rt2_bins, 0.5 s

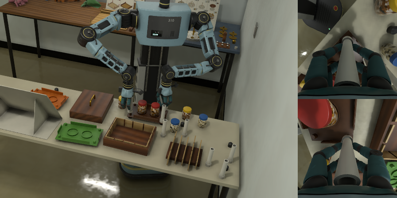R 365 -220 80, 0 0 -100, 95 -31 0, 17, tips 19 -17 130, 19 17 130, -19 11 129, -19 -11 129. L 350 1 84, 0 -1 -100, 90 45 0, 16, tips 18 16 130, 19 -16 131, -19 -7 127, -19 6 127. Base. Camera 1971 -401 1247, -81 16 -56, 13 99 9

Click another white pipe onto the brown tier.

0 128 130 128 128 128 128 250 128 128 128 128 128 128 128 128 128 128 128 128 129 129 128 128 128 128 251 128 128 128 128 128 128 128 128 128 128 128 128 128 128 128
